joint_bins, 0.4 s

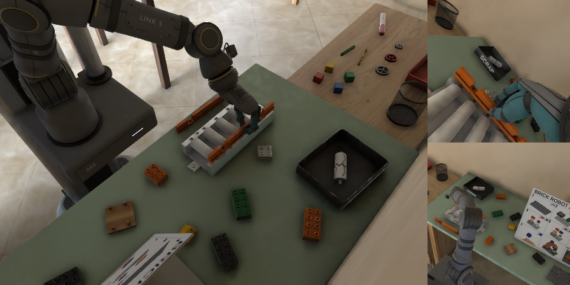R joints 10 20 56 110 -62 45 80, 454 247 71, 0 -1 -100, 100 1 0, 3, tips 13 32 105, 17 48 105, 3 48 105. Torso joints 424. Base. Camera 757 -143 658, -44 41 -80, 73 68 -5

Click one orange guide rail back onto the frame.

123 128 124 132 118 126 135 0 128 128 128 128 128 128 128 128 128 128 128 128 128
